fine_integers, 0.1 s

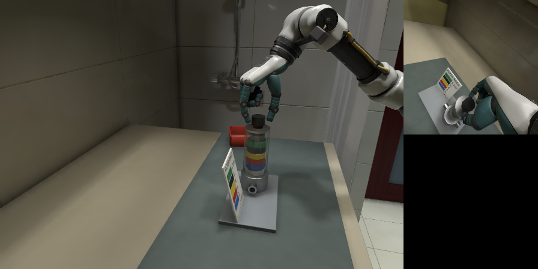R 576 -293 202, -2 12 -99, 99 15 0, 23, tips 14 20 124, 16 73 125, 6 43 74, -10 40 66, -21 39 60. Base. Camera 718 346 410, -2 -93 -37, -100 2 -1
57635,-29283,20178,-19848,-23112,-1164,2255,1444,2050,12445,1560,7290,12534,603,4321,7397,-954,4044,6612,-2136,3867,5956,0,0,0

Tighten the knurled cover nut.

57650,-29352,20146,-19868,-23083,-1157,2142,1444,2250,12445,1552,7220,12527,571,4359,7393,-957,4052,6570,-2100,3914,5921,-1,-6,-1
